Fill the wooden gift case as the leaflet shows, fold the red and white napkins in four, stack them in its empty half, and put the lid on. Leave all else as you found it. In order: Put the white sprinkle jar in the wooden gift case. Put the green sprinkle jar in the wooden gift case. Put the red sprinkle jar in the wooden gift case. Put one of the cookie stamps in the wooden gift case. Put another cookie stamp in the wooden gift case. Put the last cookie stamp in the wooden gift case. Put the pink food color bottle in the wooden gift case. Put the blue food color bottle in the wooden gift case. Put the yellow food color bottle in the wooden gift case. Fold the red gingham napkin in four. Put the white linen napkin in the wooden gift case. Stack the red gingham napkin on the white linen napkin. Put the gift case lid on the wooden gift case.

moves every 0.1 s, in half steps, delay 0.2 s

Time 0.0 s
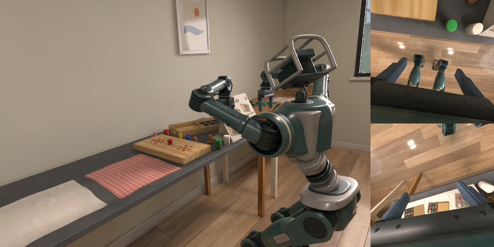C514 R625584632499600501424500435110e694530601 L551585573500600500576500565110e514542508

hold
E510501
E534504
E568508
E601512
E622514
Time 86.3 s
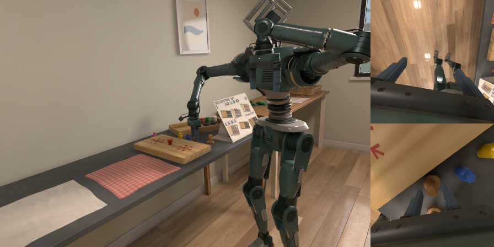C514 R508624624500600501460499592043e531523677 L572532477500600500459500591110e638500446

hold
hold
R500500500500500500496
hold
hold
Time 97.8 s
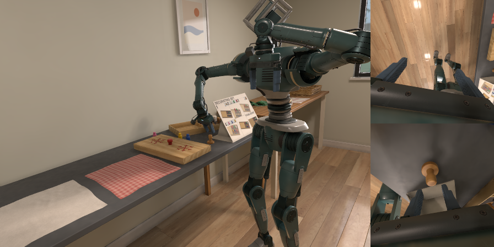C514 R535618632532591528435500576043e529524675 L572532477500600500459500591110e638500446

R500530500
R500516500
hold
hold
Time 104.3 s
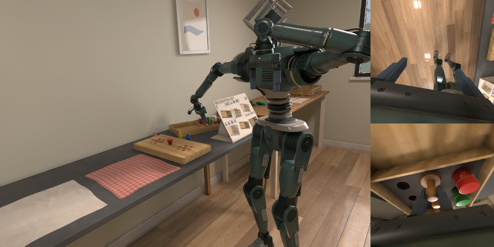C514 R535622728539591517460500592025e562518699 L572532476500600500459500591110e638499446

hold
R500504500
R500506500
R500508500
R500510500
R500510500
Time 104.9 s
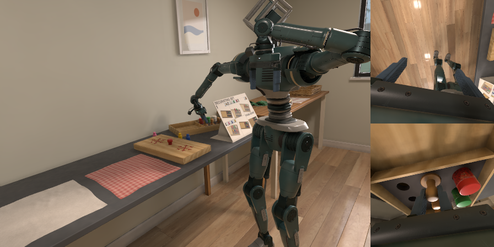C514 R535623728539591517460500592025e560518699 L572532476500600500459500591110e638499446

R500506500
hold
hold
R500500500500500500513
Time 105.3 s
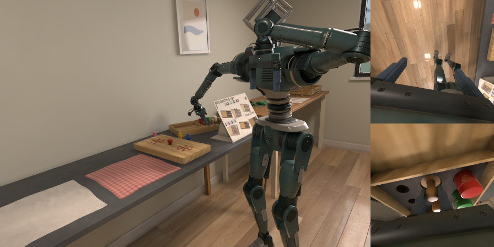C514 R535624728539591517460500592025e559518698 L572532476500600500459500591110e638499446

hold
hold
hold
hold
hold
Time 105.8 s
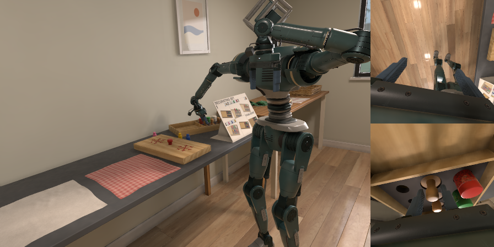C514 R535624728539591517460500592038e559518698 L572532477500600500459500591110e638499446

R502476499
R499448498e544482517 Le498500501
R489422491500496500500e551478521
R475412483499490498500e545478514 Le500500500
R454420471500484500500
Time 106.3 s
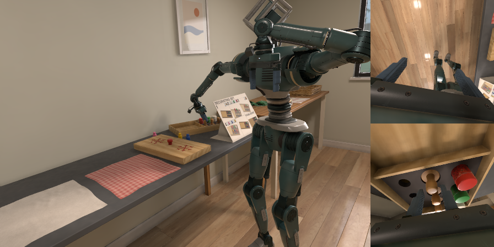C514 R534615727538591518459500591038e566515701 L572532477500600500459500591110e638499446

R444436464500478500500
R444462466499472498500
R452482472501466497500
R458494474502464499500
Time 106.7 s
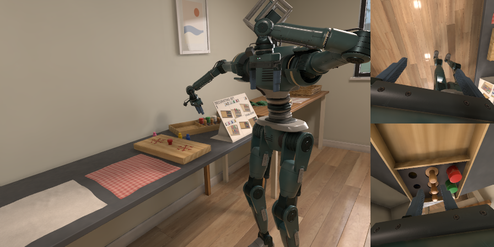C514 R524601721535591523445500584038e569514702 L572532476500600500459500591110e638499446

R458496474500464500503
R454498471500464500500
R451500468500464500500
R449502467500464500500
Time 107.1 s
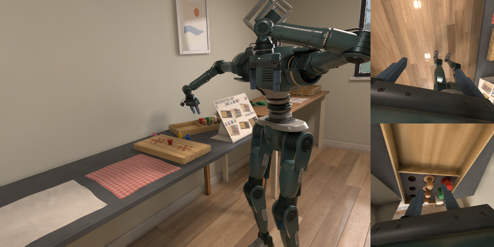C514 R514600715528590532425500567041e564514700 L572532477500600500459500591110e638499446

R449502467500464500500
R449502467502464499500
R451500468502466499500
R449500469500466500500
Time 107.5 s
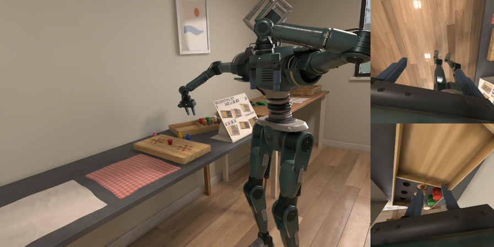C514 R502600707518590540409500542041e558516698 L572532477500600500459500591110e638499446

R449500469500464500500
R449502467500464500500
R451502466500466500500
R449502467500466500500
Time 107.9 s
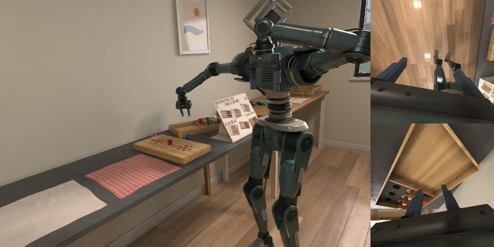C514 R493600701509590543402500520041e553517695 L572532477500600500459500591110e638499446

R449500467500464500503
R449500467501464502500
R451500466501466502500
R449502467502466499500
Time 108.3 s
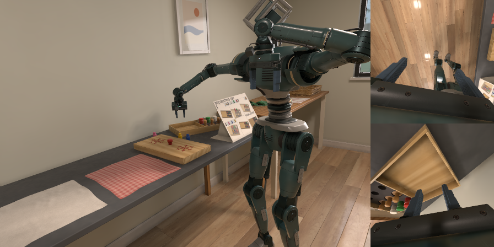C514 R482600694497590544400499495044e548519692 L572532477500600500459500591110e638499446

R448502465502464499500
R448502465500462500500e475502483
R449500467500464500500e477498482
R448498465500466500500
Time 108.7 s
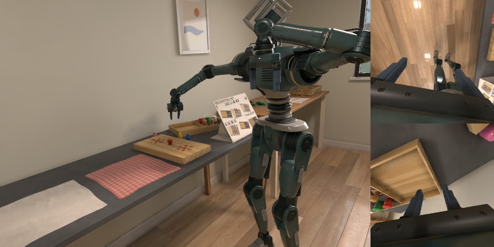C514 R470601686485590542406500466044e542520688 L572532476500600500459500591110e638499446

R450500464500466500500
R452502465500464500500
R452504465501464502503
R453504467501464502500
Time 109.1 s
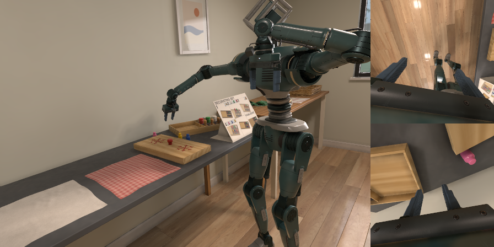C514 R459601679475589537418500443044e537521684 L572532476500600500459500591110e638499446

R454506471500466500500
R452512472500468500500
R448520471500470500500
R440534474500474500500
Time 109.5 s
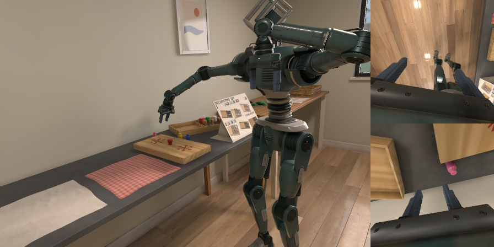C514 R449603673466589530434500425047e533523680 L572532477500600500459500591110e638499446

R438546479500478500500
R447546486501484502500
R461536492501488502500
R482520498
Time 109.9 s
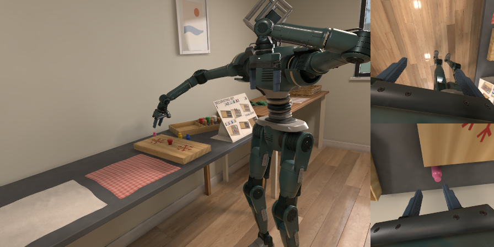C514 R438611669462589525445500416047e525529668 L572532476500600500459500591110e638499446

hold
R500500500
hold
R498502501500500500497
R496514501
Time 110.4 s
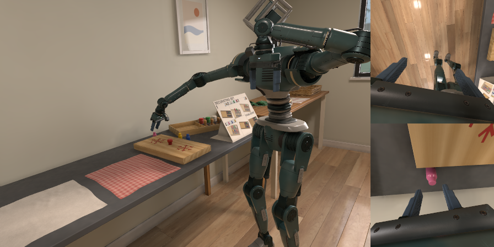C514 R436614668461589524448500415047e524531665 L572532477500600500459500591110e638499446

R492530501500500500497
R492548501
R496556499
R497548499
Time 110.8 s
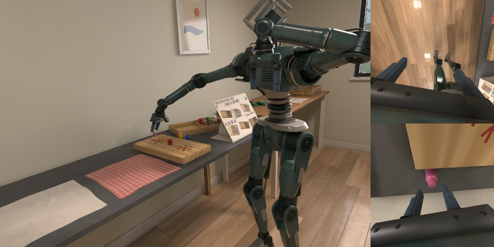C514 R435618668461589524448500415042e522536660 L572532477500600500459500591110e638499446

R500532500
R500516500
hold
hold
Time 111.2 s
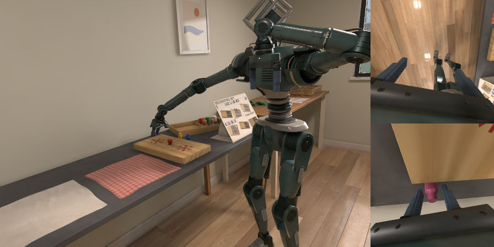C514 R435627668462589524447500415042e522542654 L572532476500600500459500591110e638499446

hold
R501500502500500500496
hold
R500500500500500500496
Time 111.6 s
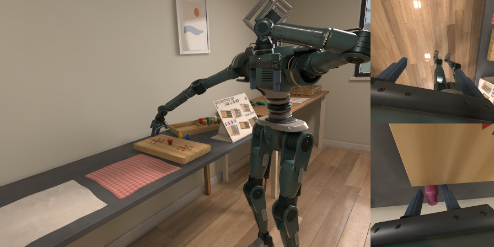C514 R434627668461589524448500415038e522542654 L572532476500600500459500591110e638499446

hold
R500500500500500500496
R500500500
R500500500500500500496
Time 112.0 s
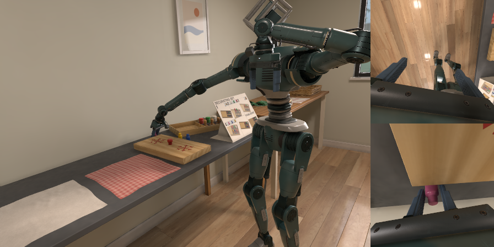C514 R435627668461589524448500415030e522542654 L572532476500600500459500591110e638499446

hold
R500500500500500500496
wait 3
R500474500500500500506
R500444500
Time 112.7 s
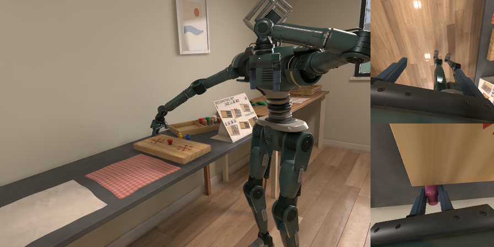C514 R435627668461589524448500415027e522542654 L572532477500600500459500591110e638499446

R501416502
R505406503
R520418508500510500500
R535442518500520500500
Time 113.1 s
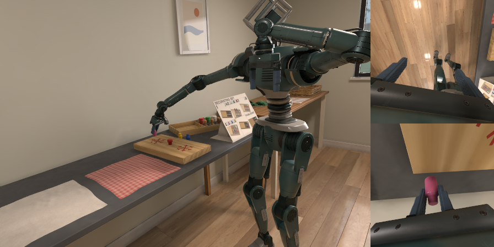C514 R435614668461589524448500415027e523531665 L572532477500600500459500591110e638499446

R544468523500528500500e522466539
R549486526500532500500
R553494526499536498500
R558498529499536498500
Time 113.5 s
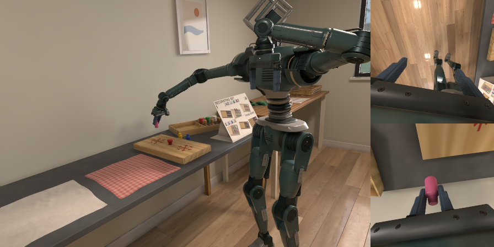C514 R442603672465589529435500424027e528523674 L572532477500600500459500591110e638499446

R561498530500536500500
R561500530500536500500
R558500529500536500500
R556500528500536500500
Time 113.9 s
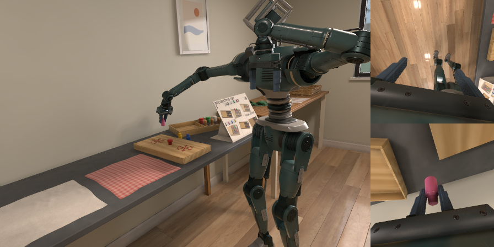C514 R456603679475589538416500446027e534522680 L572532477500600500459500591110e638499446

R558498527500536500500
R560498526499536498500
R560498528499536498500
R560498528500536500500
